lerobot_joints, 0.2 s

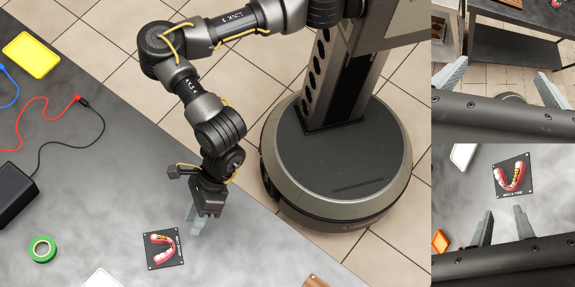R joints 100 88 -96 112 -83 -29 26, 420 -653 97, 34 -41 -85, -93 0 -38, 33. L joints 81 42 -62 120 -61 4 -72, 505 74 216, 19 -76 -62, -90 -39 20, 110. Torso joints 748. Camera 934 -780 1578, -42 14 -90, 27 96 2
{"right_j1.pos": 99.7, "right_j2.pos": 88.3, "right_j3.pos": -96.3, "right_j4.pos": 112.3, "right_j5.pos": -83.2, "right_j6.pos": -29.4, "right_j7.pos": 26.5, "right_grip.pos": 30, "left_j1.pos": 81.1, "left_j2.pos": 41.7, "left_j3.pos": -61.5, "left_j4.pos": 119.8, "left_j5.pos": -61.2, "left_j6.pos": 3.6, "left_j7.pos": -71.8, "left_grip.pos": 100, "t1.pos": 747.5}

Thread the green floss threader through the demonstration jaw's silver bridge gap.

{"done": true}
